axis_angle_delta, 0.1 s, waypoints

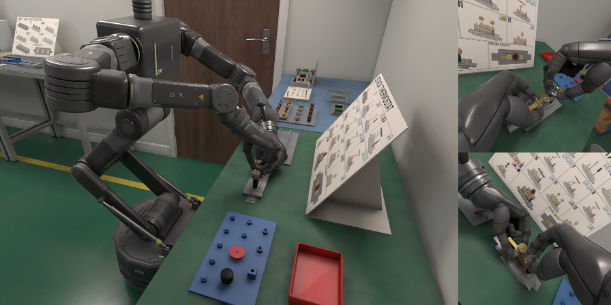R 510 -298 69, 0 0 -100, 94 34 0, 10, tips 14 33 124, 23 57 125, 6 59 125, -10 41 60, -21 40 54. L 513 -265 34, -32 -82 -47, -93 36 0, 6, tips 15 -32 124, 16 -61 125, 7 -44 66, -10 -42 58, -22 -41 53. Base. Camera 628 -962 491, -25 83 -50, 95 30 1

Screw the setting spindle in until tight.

right position: -0.1 0.0 -0.1; rotation: -0.01 0.01 -1.00 15.0; gripper: 0.0; thumb: 0.2 1.7 -0.5; index: -0.1 -0.6 -0.3; middle: 0.0 -0.7 -0.3; ring: 0.0 0.1 -0.3; little: 0.0 0.2 -0.3
left position: 0.0 0.0 0.0; rotation: -0.56 0.75 -0.37 0.9; gripper: 0.0; thumb: -0.1 -0.5 -0.1; index: 0.0 0.4 -0.1; middle: 0.0 0.0 0.0; ring: 0.0 -0.1 0.0; little: 0.0 0.0 0.0
base: 0.0 0.0 0.0
